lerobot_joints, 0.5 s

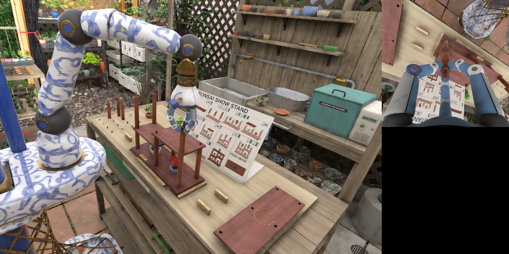R joints 48 18 2 83 -1 79 -136, 374 -339 292, -1 -1 -100, 0 100 -1, 13, tips 0 -14 145, 12 7 145, -13 7 145. Torso joints 580. Base. Camera -54 -847 640, 60 66 -46, 77 -64 8
{"j1.pos": 48.3, "j2.pos": 17.7, "j3.pos": 1.8, "j4.pos": 83.4, "j5.pos": -1.2, "j6.pos": 78.8, "j7.pos": -136.4, "grip.pos": 9, "thumb_x.pos": 0.0, "thumb_y.pos": -14.1, "thumb_z.pos": 145.5, "index_x.pos": 12.3, "index_y.pos": 7.3, "index_z.pos": 145.3, "middle_x.pos": -12.7, "middle_y.pos": 7.0, "middle_z.pos": 145.1, "t1.pos": 580.2, "forward.pos": 0.0, "left.pos": 0.0, "turn_left.pos": 0.0}

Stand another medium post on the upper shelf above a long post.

{"j1.pos": 48.3, "j2.pos": 17.7, "j3.pos": 1.8, "j4.pos": 83.2, "j5.pos": -1.2, "j6.pos": 79.0, "j7.pos": -136.4, "grip.pos": 18, "thumb_x.pos": 0.0, "thumb_y.pos": -22.2, "thumb_z.pos": 145.8, "index_x.pos": 19.3, "index_y.pos": 11.5, "index_z.pos": 145.8, "middle_x.pos": -19.5, "middle_y.pos": 11.1, "middle_z.pos": 145.5, "t1.pos": 580.1, "forward.pos": 0.0, "left.pos": -0.1, "turn_left.pos": 0.0}
